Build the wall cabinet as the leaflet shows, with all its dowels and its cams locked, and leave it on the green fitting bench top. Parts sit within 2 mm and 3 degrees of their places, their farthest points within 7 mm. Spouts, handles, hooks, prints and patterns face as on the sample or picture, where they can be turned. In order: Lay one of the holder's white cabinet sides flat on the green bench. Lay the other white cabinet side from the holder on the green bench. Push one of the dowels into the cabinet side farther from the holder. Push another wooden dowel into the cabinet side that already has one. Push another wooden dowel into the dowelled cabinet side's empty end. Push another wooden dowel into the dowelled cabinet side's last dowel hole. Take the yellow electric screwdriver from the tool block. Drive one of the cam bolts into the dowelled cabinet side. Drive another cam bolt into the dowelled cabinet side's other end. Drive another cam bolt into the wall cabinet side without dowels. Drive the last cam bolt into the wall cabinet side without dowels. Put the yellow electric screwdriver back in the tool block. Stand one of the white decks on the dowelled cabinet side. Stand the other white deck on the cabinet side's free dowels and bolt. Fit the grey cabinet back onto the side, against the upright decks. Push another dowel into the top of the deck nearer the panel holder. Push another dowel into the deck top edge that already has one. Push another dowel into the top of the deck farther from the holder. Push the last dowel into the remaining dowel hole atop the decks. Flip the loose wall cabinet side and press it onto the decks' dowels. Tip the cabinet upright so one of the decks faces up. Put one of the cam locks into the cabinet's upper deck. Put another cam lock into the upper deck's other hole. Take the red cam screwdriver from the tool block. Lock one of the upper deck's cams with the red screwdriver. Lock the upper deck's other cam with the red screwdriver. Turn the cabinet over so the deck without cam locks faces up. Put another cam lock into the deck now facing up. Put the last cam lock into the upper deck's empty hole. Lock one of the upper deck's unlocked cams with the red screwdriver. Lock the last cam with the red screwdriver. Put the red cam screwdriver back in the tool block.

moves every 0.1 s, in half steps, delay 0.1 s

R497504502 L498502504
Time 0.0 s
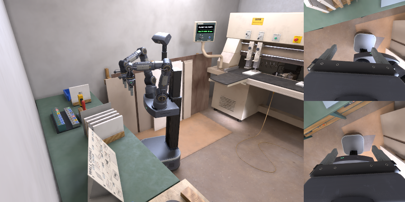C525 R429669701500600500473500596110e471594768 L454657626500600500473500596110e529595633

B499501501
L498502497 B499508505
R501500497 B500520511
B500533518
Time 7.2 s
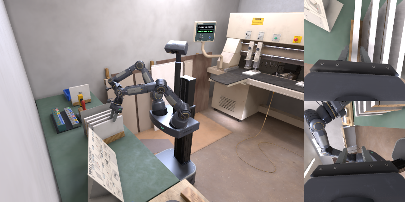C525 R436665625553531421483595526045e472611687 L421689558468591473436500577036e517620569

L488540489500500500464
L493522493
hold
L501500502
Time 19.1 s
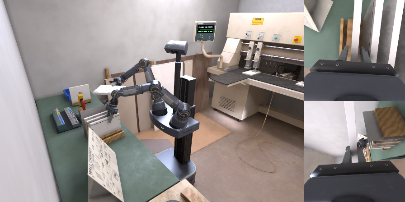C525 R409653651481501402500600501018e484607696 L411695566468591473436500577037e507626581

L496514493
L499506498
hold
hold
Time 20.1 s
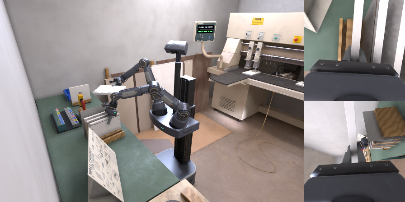C525 R409653651481501402500600501018e484608696 L410698565468591474436500577018e506628581

L525400510499500503500
L550394509504500507500
L574400506508500509500
L591408502512500511500
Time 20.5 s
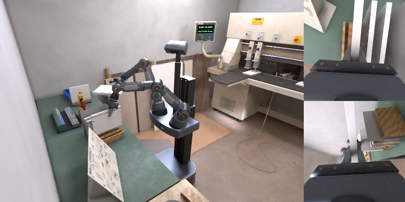C525 R409653651481501402500600501018e484607696 L415679567467591475436498577018e514620580

L596414503514502510500
L598418505516502511500
L598418505520500516500
L593430510529502524500
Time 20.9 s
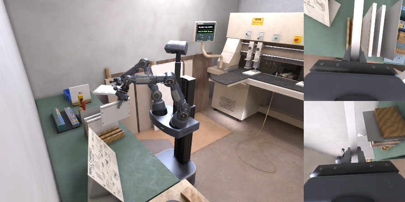C525 R409653651481501402500600501018e484607696 L435661567459590485438485577018e538607574

L590438512541502531500
L574458513545502534500
L552476515546502535500
L541488517548504536500
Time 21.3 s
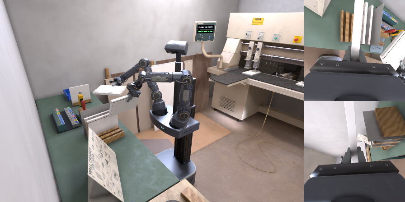C525 R409653651481501402500600501018e484608696 L453649570442581509445453569018e566603567

L537490514547504534500
L536488513546502535500
L535488511546502535500
L537490510547502534500
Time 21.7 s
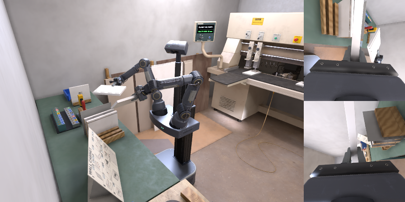C525 R409653651481501402500600501018e483608696 L461647573424555536464419547018e582604565

L537488510548502536500
L534486509545502534500
L532486506540500529500
L524488504531500523500
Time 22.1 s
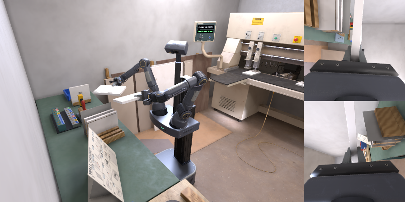C525 R409653651481501402500600501018e483608696 L468645575416519550487402516018e588605567

L515490502520500516500
L508494502511500510500
hold
hold
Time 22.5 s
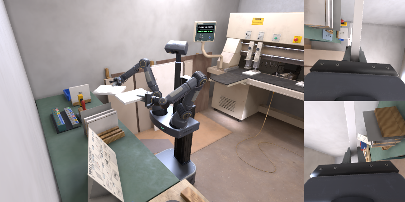C525 R409653651481501402500600501018e483608696 L472644575414500552500400500018e587605567

hold
hold
L502496503502502503500
L503496505
L502496503
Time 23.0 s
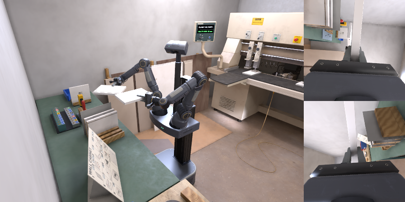C525 R409653651481501402500600501018e483608696 L472644575415500552500400500018e587605567

hold
hold
B500501500
B500505500
B499511500
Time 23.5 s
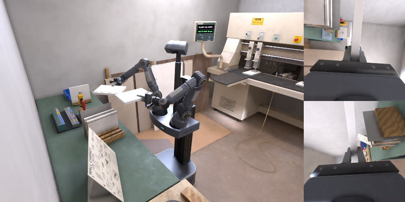C525 R409653651481501402500600501018e484608696 L472644575415500552500400500018e587605566

B498517500
B498523500
B498529500
B497535501
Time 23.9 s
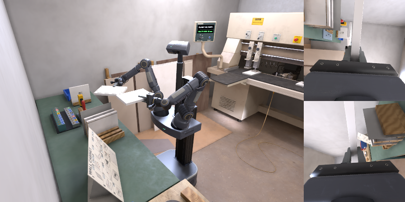C525 R413653646481501402500600501018e488607691 L476644571415500552500400500018e591605561

B496540501
B496543501
B496547500
B495552500
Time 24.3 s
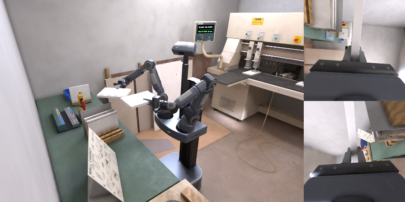C525 R424653633481501402500600501018e498607677 L487644557415500552500400500018e602605548

B495557501
B495560501
R503494498 B494564501
B494567501
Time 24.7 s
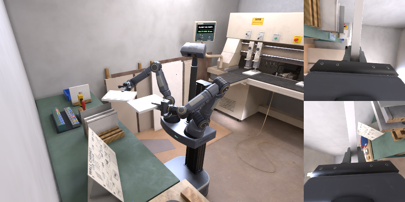C525 R439653614481501402500600501018e513608659 L502644538415500552500400500018e617605530

B494569501
B494569501
B493572501
B493573501
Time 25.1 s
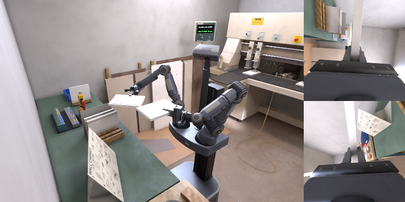C525 R458653590481501402500600501018e532608635 L521644515414500552500400500018e636605507

B494573501
B494574501
B493575501
B493573501
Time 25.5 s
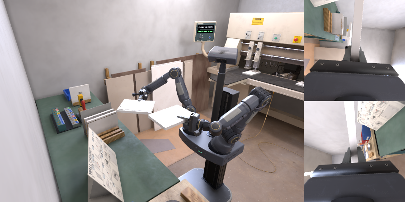C525 R478653565482501402500600501018e552608610 L542644490414500551500400500018e657605482

B494572501
B494570501
B494568501
B494566501
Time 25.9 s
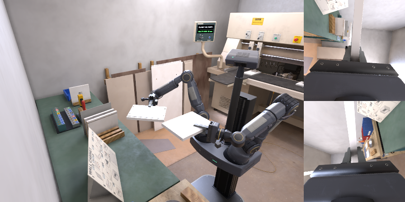C525 R498653540482501402500600501018e572608586 L562644466414500551500400500018e677605458

B495561500
B495558500
B495555501
B495551501
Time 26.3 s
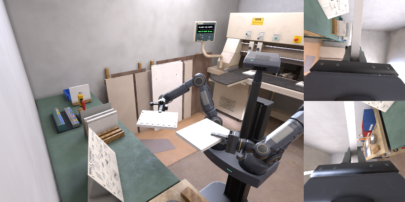C525 R516653519482501402500600501018e589608565 L580644444414500551500400500018e694605437

B496547501
B496541501
B497536500
B497531500
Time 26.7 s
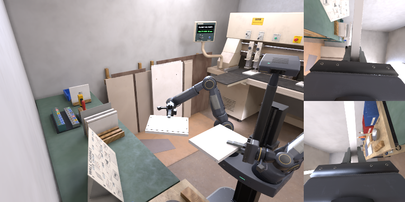C525 R529653503482501402500600501018e603608549 L594644428414500551500400500018e708605422

B498526500
B498521500
B499515500
B499509500
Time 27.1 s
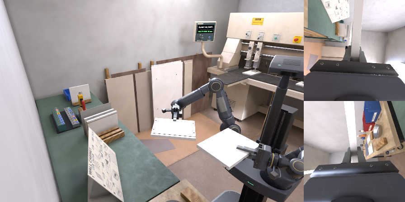C525 R536653494482501402500600501018e610608540 L601644419414500551500400500018e715605413

hold
hold
hold
hold
